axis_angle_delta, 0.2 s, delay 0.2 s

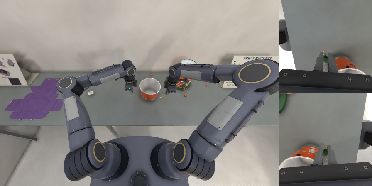R 477 -211 171, 0 1 -100, -100 -4 0, 10. L 487 62 179, 0 1 -100, 100 -10 0, 10. Base. Head 0 54. Camera 46 0 776, 58 0 -81, 0 -100 0

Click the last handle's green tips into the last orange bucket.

right position: 4.3 -0.6 -1.3; rotation: -0.24 0.10 -0.97 1.4; gripper: 0.0
left position: 3.0 -2.9 -2.0; rotation: -0.01 -0.07 1.00 6.6; gripper: 0.0
base: 0.0 0.0 0.0
head: 0.1 0.0
